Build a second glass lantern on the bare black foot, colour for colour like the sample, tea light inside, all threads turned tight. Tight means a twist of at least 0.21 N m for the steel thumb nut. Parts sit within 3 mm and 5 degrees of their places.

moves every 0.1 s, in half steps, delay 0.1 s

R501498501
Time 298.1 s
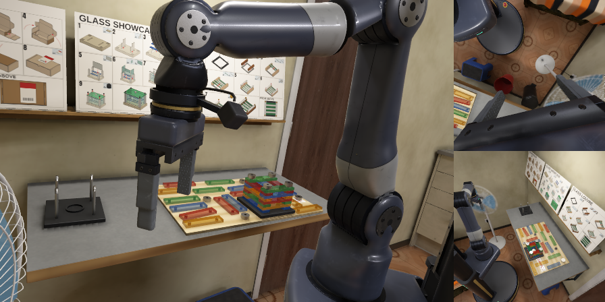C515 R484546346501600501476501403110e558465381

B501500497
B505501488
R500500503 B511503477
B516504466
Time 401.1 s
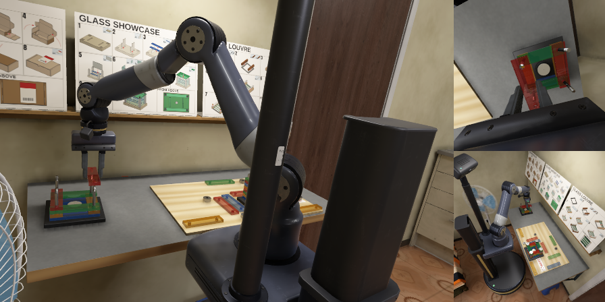C515 R413585457500600500412500453029e482483433

hold
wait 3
R504502498
R504506498
R504510498
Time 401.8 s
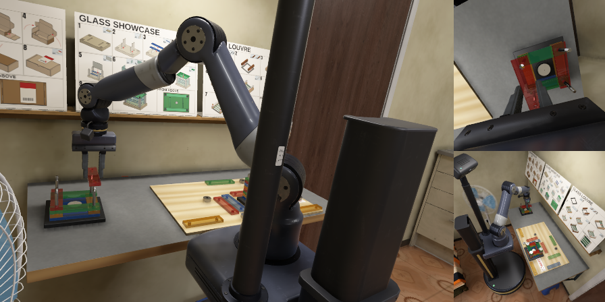C515 R413586457500600500411500454029e482483433

R503514500
R503528500
R501542501
R500552500
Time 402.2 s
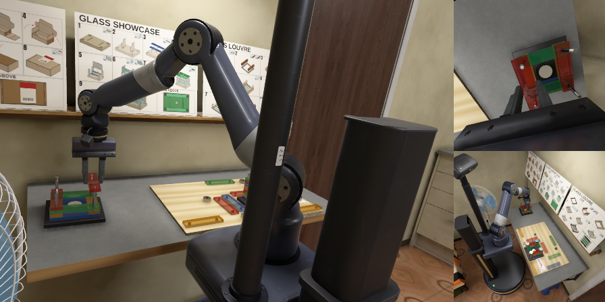C515 R413591457500600500411500454029e481484434

R501552499
R503538500
R503520500501500501510
R503506500
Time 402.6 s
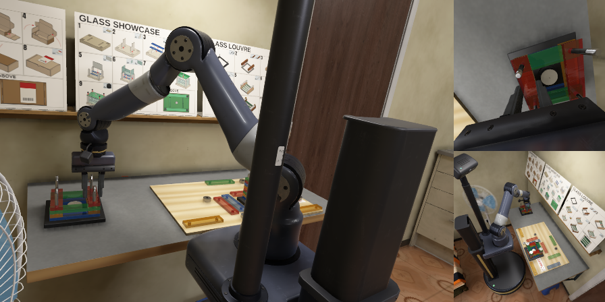C515 R413601457500600500411500454032e476489435

hold
hold
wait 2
R504482501
R510468501499502501500
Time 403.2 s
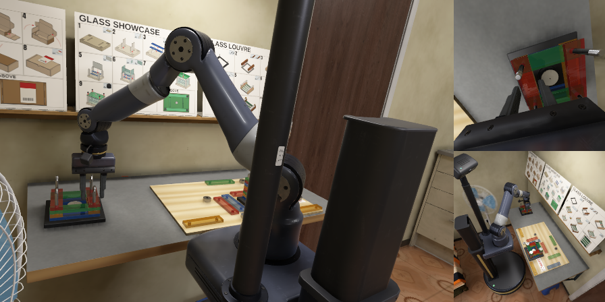C515 R413601457500600501411500454039e476489435

R528468505499512501500
R547474508500522500505
R557480509500530500500
R561486508500534500500
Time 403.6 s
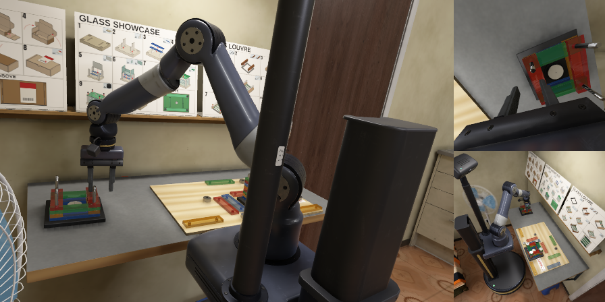C515 R422594458500600500405500467044e484482434

R562490506499536499500
R564492505499536499500
R567494502500536500500
R568496501500536500500
